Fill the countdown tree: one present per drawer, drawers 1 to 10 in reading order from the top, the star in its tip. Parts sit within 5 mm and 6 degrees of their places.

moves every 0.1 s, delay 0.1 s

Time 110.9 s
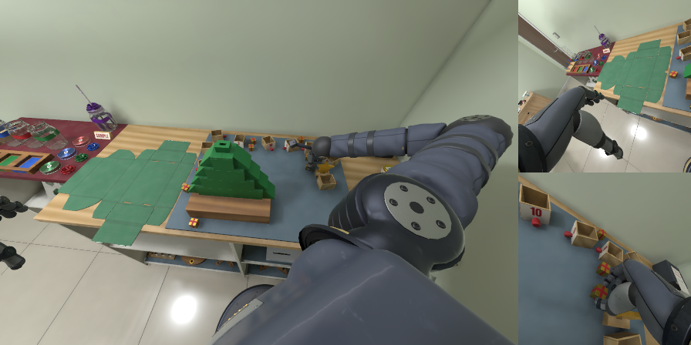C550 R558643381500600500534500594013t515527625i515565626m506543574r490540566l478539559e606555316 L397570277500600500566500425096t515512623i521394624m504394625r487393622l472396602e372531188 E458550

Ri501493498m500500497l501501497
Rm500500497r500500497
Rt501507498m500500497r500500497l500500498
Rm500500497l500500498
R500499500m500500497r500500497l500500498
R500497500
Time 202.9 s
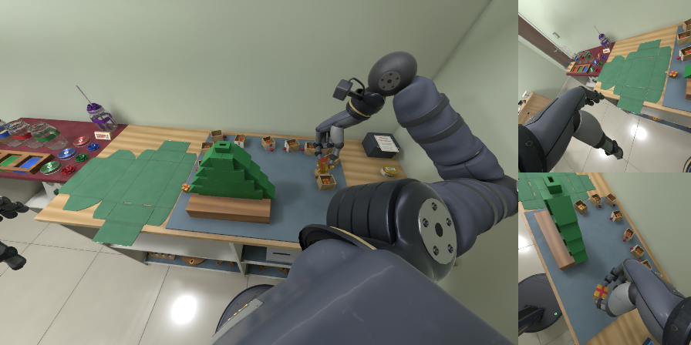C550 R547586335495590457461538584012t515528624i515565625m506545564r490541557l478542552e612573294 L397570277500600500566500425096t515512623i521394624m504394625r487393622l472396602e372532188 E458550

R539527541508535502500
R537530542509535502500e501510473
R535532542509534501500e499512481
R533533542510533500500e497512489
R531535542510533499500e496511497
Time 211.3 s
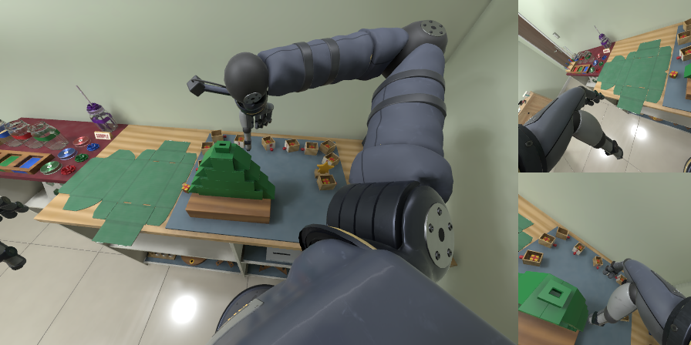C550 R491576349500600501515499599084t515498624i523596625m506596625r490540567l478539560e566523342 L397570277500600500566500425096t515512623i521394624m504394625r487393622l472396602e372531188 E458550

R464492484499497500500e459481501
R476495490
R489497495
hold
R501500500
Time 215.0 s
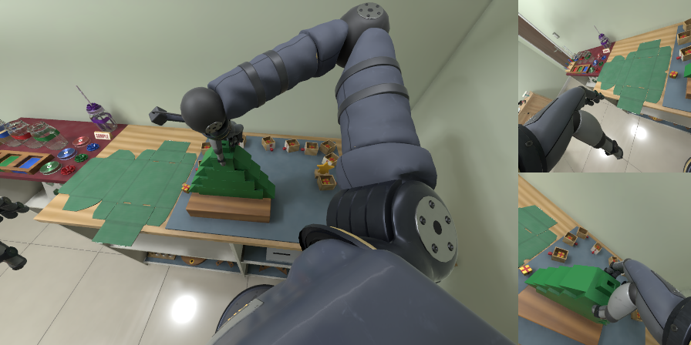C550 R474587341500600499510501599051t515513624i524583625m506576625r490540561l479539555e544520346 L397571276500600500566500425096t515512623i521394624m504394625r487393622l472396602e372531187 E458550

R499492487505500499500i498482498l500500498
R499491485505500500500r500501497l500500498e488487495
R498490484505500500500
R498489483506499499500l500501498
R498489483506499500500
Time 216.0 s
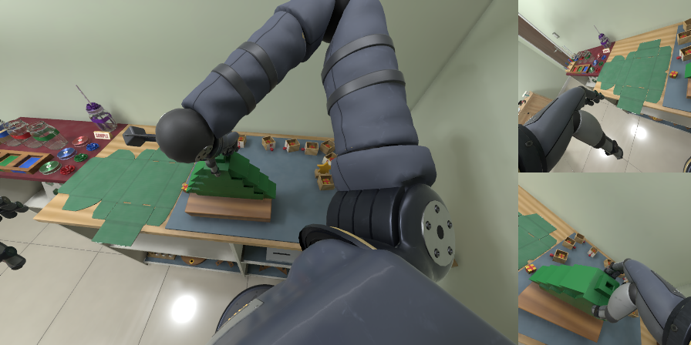C550 R473581327502599511510488599050t515512624i524581625m507574624r490542556l478541551e531508340 L397570276500600500566500425096t515512623i521394624m504394625r487393622l472396602e373531187 E458550

R501479496502500500500m499490497r499502499e503484489
R501481498e503485489
R500485498e502487490
R500488498e500491492
Re498495496
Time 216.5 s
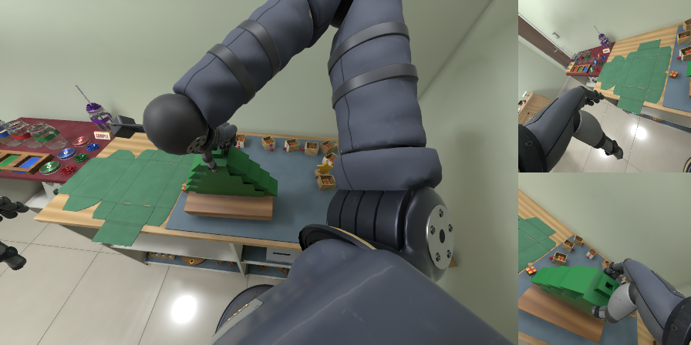C550 R473576326502599512510488599051t515511624i524580625m506574624r489543556l478542551e532502336 L397571276500600500566500425096t515512623i521394624m504394625r487393622l472396602e372531187 E458550

hold
R501492498503500500500
hold
hold
hold
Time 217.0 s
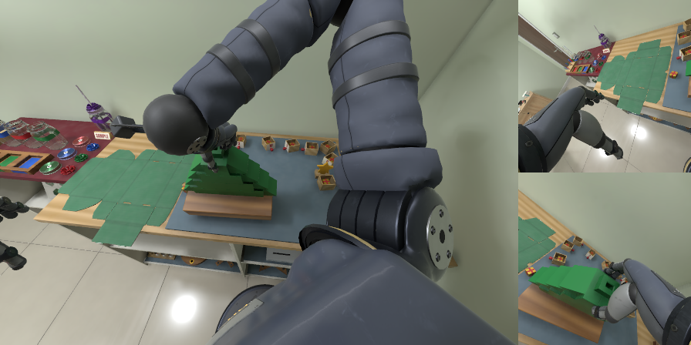C550 R473576327502599513510487599050t515511624i524580625m506574625r489543556l478542551e532502336 L397571276500600500566500425096t515512623i521394624m504394625r487393622l472396602e372531187 E458550

hold
R501491496
R501490495503500500500
Re499496496
Re500497497
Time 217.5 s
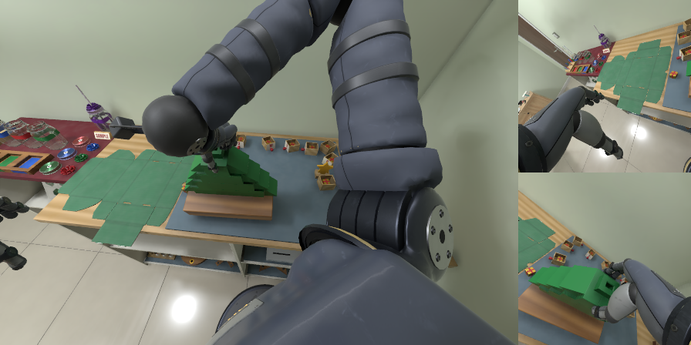C550 R473576326502599513510487599051t515511624i524580625m506574625r489543556l478542551e532502335 L397571276500600500566500425096t515512623i521394624m504394625r487393622l472396602e372531187 E458550

R501492497e500497498
Re500496497
Re500496497
Re500496497
R501490497502499500500e502495497
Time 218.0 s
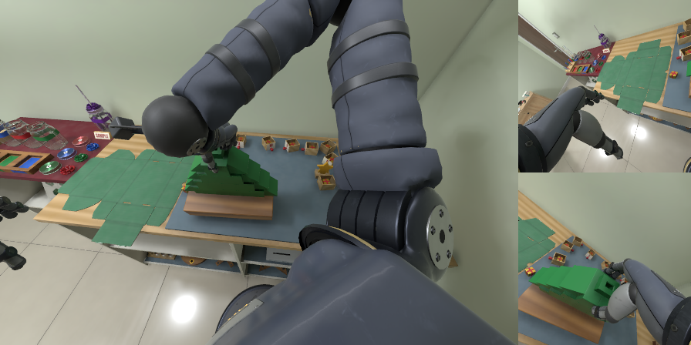C550 R473576326502599513510487599051t515511624i524580625m506574625r489543556l478542551e532502336 L397570276500600500566500425096t515512623i521394624m504394625r487393622l472396602e372531187 E458550

R502487498502498500500e508495497
R505481499502495500500e516495497
R509475501502492500500e527495497
R513470502503489500500e537497497
R516466504503486500500e546502497
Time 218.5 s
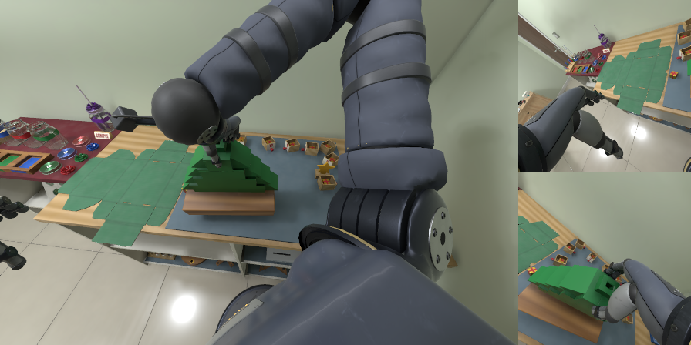C550 R476570327501599513501487599051t515511624i524580625m506574625r489543556l478542551e539502336 L397571276500600500566500425096t515512623i521394624m504394625r487393622l472396602e373531187 E458550

R518464505502484500500e552508497
R518466505502483500500e553514497
R519470505503483500500e551520497
R518475506503483501500e548526496
R518479506502484501500e545530496
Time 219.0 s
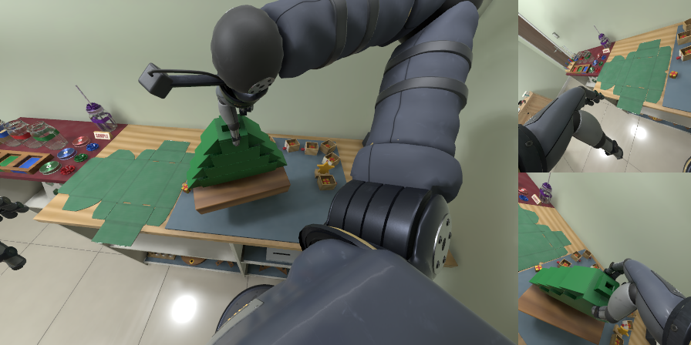C550 R486557332496599513468486594051t515511624i524580625m506573625r489543556l478542551e570512334 L397570276500600500566500425096t515512623i521394624m504394625r487393622l472396602e372531187 E458550

R518483505502484500500e541533496
R518487505502483500500e538536494
R517491505502483501500e535538492
R518494506502484501500e530538490
R518498506502484501500
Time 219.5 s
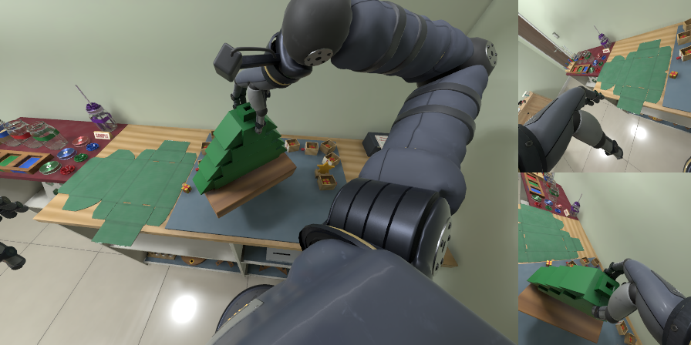C550 R495555336493599511443487581051t515511624i524580625m506574625r489543556l478542551e586529332 L397570276500600500566500425096t515512623i521394624m504394625r487393622l472396602e372531187 E458550

R517503505502484501500
R517506505502484500500
R517509505502485501500
R516511504502485502500
R515514504502485502500
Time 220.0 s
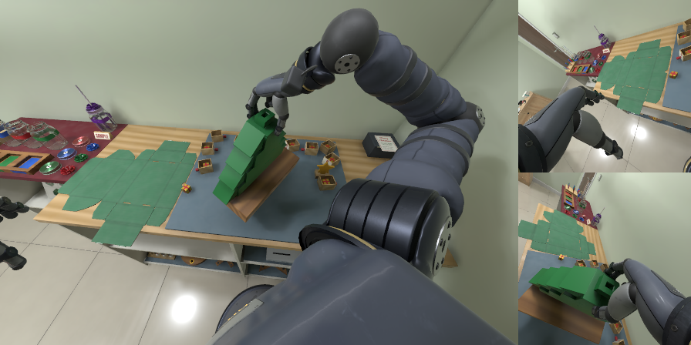C550 R505564340490599509421487559051t514511624i524580625m506573625r489543556l478542551e600557322 L397571276500600500566500425096t515512623i521394624m504394625r487393622l472396602e372531187 E458550

R515516504501485501500e509535481
R513517503501486501500e506531482
R511515502502488502500e506528481
R509510501502491502500e503517486
R506505499501494501500e502510492
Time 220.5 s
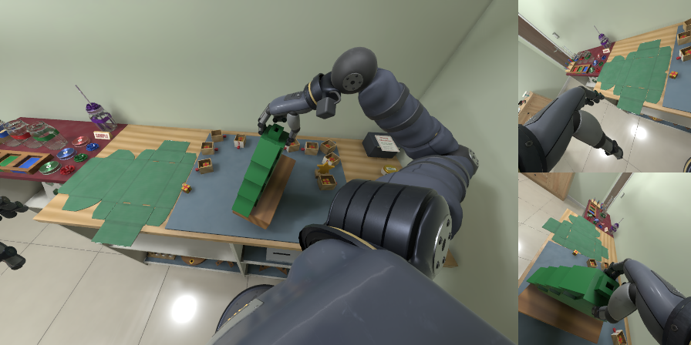C550 R511576343489599506409487540051t514511624i524580625m506574625r489543556l478542551e604571313 L397570276500600500566500425096t515512623i521394624m504394625r487393622l472396602e372531187 E458550

R503499498501496502500e501508493
R501494497
hold
hold
hold
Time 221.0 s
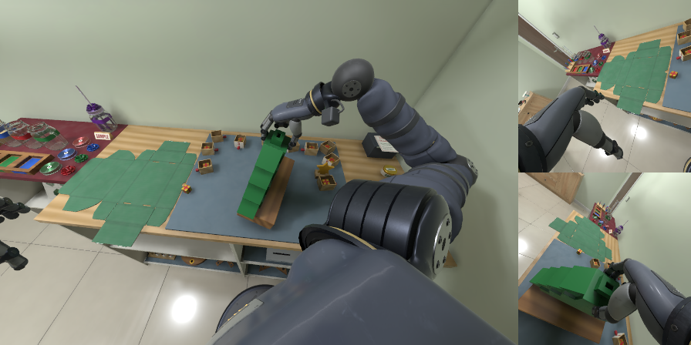C550 R513579344488599506408487536051t514511624i524580625m506573625r489543556l478542551e605575309 L397571276500600500566500425096t515512623i521394624m504394625r487393622l472396602e372532187 E458550

R499500497500500501500t502522497i499491499m500494498
R499502498t500505500i500498500m500498500
R500501498500500501500t500499500i500501500m500501500
R499499498t500499500i500503500m500502500
R496502497500500500500t500500499i500503500m500500499
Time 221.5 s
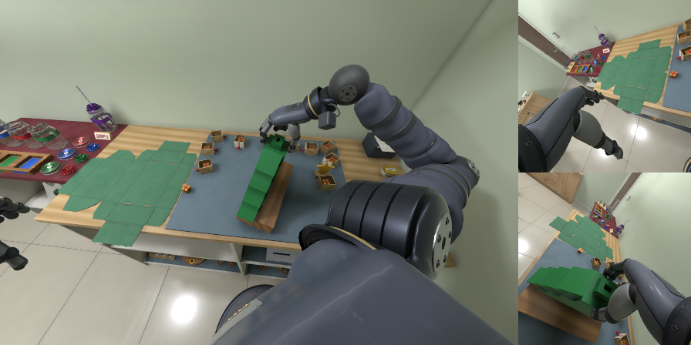C550 R512582345488599505408487536059t514507624i524583625m506579626r489543556l478542551e605575308 L397571276500600500566500425096t515512623i521394624m504394625r487393622l472396602e372532187 E458550

R493506499499500498500t500498499i500504500m500503498r500499501l500500501
R489508501498500496500t501491500i500512500m500513498r500498504l500499504
R487509503497500494500t501484500i499522498m500522497l501497504
R485508503497500493500t501486500i499521497m500525497r500498506l501499504
R485507503497500493500t500491499i499513496m501518497r500500504
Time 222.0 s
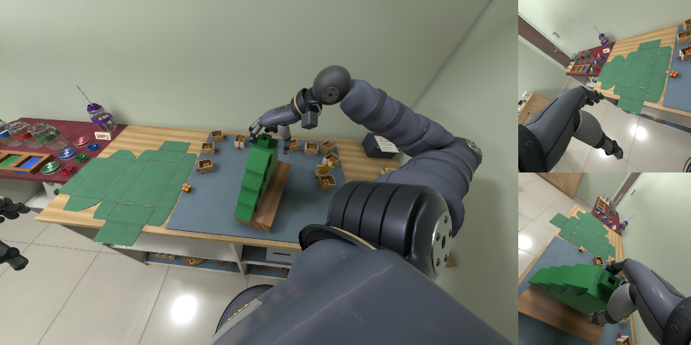C550 R505585347496600502407495537096t515492624i524609623m506607624r490541560l478539555e603564317 L397571276500600500566500425096t515512623i521394624m504394625r487393622l472396602e372532187 E458550

R485507504497500493500i499503499m501508499r500500504l500500502
R486507504497500493500t500499500i500496502m500497502r500501503l500500502
R487506505498500494500i501496501m500492502r500500502
R488505504499500496500i501495502m500491502r500500502l501500502
R491503503499500498500
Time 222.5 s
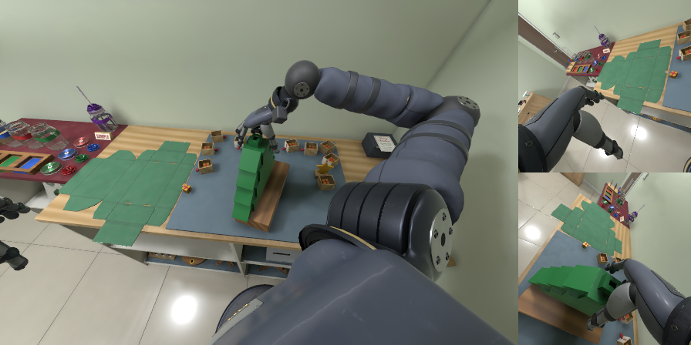C550 R498588350506600498407507537096t515489623i524606624m506607624r490541565l478540558e595549328 L397571277500600500566500425096t515512623i521394624m504394625r487393622l472396602e372532188 E458550

R495500501499500499500i500498501r500499501
R498499500r500499501l500500501
R498498500
R498495500r500500501
R498490500e498500503
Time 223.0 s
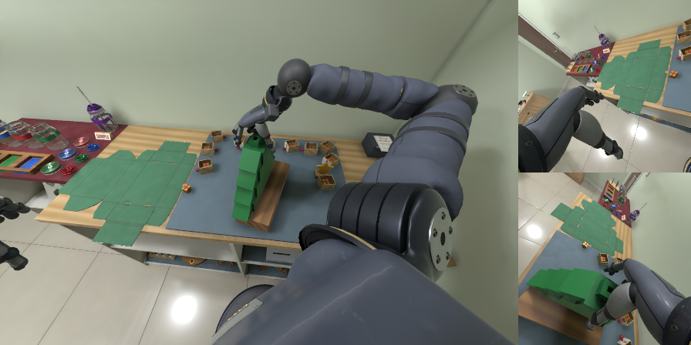C550 R496587350507600497407508536096t515489624i524605625m507605625r490540566l478539559e593546330 L397571277500600500566500425096t515512623i521394624m504394625r487393622l472396602e372532188 E458550

R499482500
R500476500
R500473500
R500475500
R499481500
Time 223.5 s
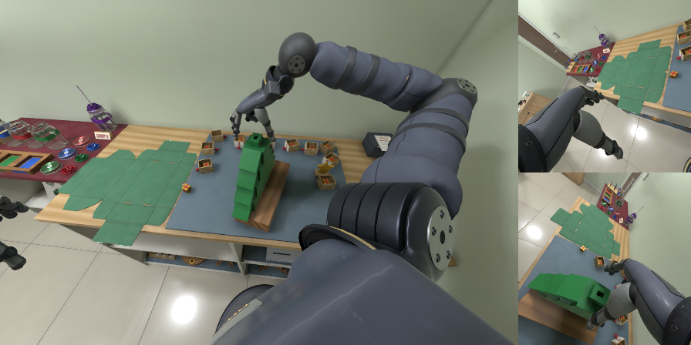C550 R496575350507600497407508536096t515489624i524605625m507605625r490540567l478539559e592543331 L397570277500600500566500425096t515512623i521394624m504394625r487393622l472396602e372531188 E458550

R499487500
R500494500
hold
hold
hold
hold
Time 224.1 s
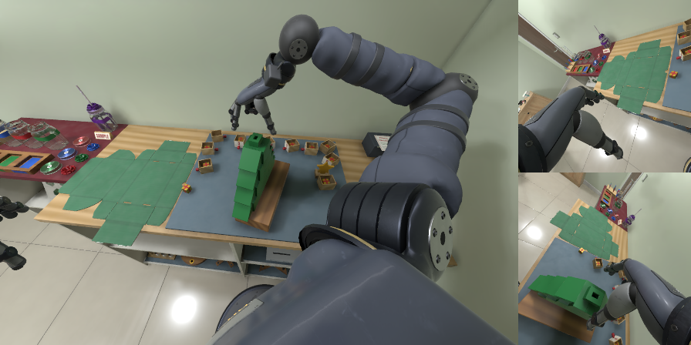C550 R495572350507600497407508536096t515489624i524605625m507605625r490540567l478539559e591542332 L397570277500600500566500425096t515512623i521394624m504394625r487393622l472396602e372531188 E458550

R500499500
R502500505t500508501i500492501m500491501
R504502512501499500500t500511501i500488501m500487501
R508508524503497499500t500513500i500488500m500488500
R513514537505494499500t500510500i500491500m500489500
R516522544507492499500t500502500i500501500m500499500r500500499
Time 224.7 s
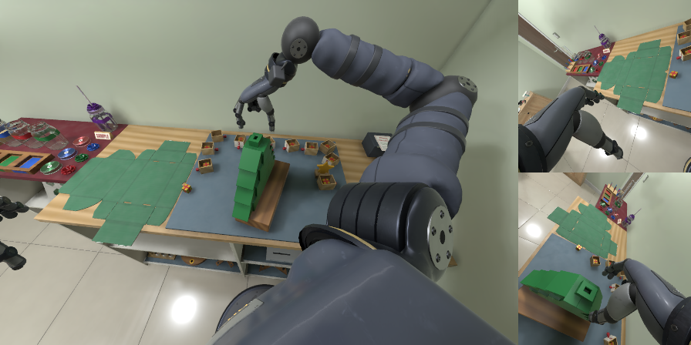C550 R498574358508600500406508534075t515502624i524591626m507592625r490540567l478539559e591543332 L397570277500600500566500425096t515512623i521394624m504394625r487393622l472396602e372531188 E458550

R517529545510489498500t500513500i500493500m500492499r500500498l501500499
R517535544513487498500t500504500i500497500m500496500r500500499l501500500
R516539541515485499500i500498500
R515541538515484500500t500502500i500500499m500498500r500500501
R514543536515483501500t500498500i500499500m500501500
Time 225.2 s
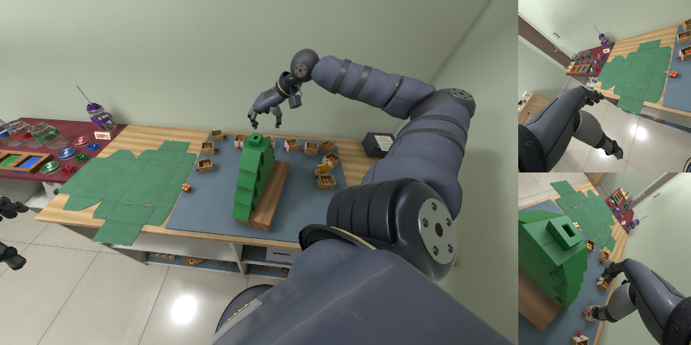C550 R507592382508597523401505512062t515509625i524587626m506585625r490540565l479539559e594548329 L397570277500600500566500425096t515512623i521394624m504394625r487393622l472396602e372531188 E458550

R512542533515483502500i500498500m500501500
R511540530514485502500t500498500i500499500m500501500
R509535526512486503500
R507531522511488503500
R506527519510489503500
